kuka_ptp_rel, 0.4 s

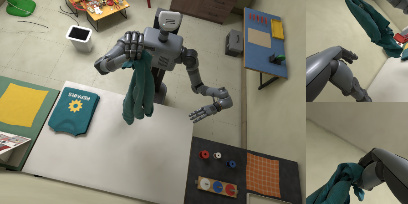R joints 88 38 -24 100 -8 -53 56, 544 -58 841, 97 20 10, -10 -2 100, 2, tips 15 40 122, 25 59 125, 6 58 129, -13 48 121. L joints 10 30 43 125 98 -86 -28, 482 334 326, 48 -53 -70, -45 53 -72, 96, tips 17 13 122, 29 -106 123, 6 -107 125, -18 -107 121. Torso joints 621. Base. Camera 896 24 1324, -40 3 -92, -24 96 13

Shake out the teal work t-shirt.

R: PTP_REL {A1 7.33, A2 -0.01, A3 -0.76, A4 -6.23, A5 3.97, A6 0.34, A7 -1.78}
R: GRIP(0.0)
R: SET_index({index_x 0.1, index_y -1.1, index_z -0.2})
L: PTP_REL {A1 -0.32, A2 -0.21, A3 0.73, A4 0.19, A5 0.54, A6 -0.30, A7 -0.17}
SET_torso({t1 1.1})
SET_base({forward 0.1, left 0.0, turn_left -0.01})
